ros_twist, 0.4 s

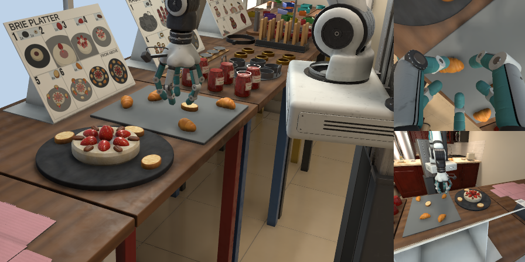R 448 -126 960, 0 1 -100, -28 -96 -1, 59, tips 0 -38 146, 36 -12 147, 22 30 146, -22 31 146, -36 -12 147. Camera 211 1123 1413, 13 -91 -40, -99 -16 4

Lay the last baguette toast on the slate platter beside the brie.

twist: {linear: {x: -0.008, y: -0.218, z: 0.012}, angular: {x: 0.00, y: 0.01, z: -0.25}}
gripper: {position: 0.059}
thumb: {thumb_x: 0.000, thumb_y: 0.000, thumb_z: 0.000}
index: {index_x: 0.000, index_y: 0.000, index_z: 0.000}
middle: {middle_x: 0.000, middle_y: 0.000, middle_z: 0.000}
ring: {ring_x: 0.000, ring_y: 0.000, ring_z: 0.000}
little: {little_x: 0.000, little_y: 0.000, little_z: 0.000}
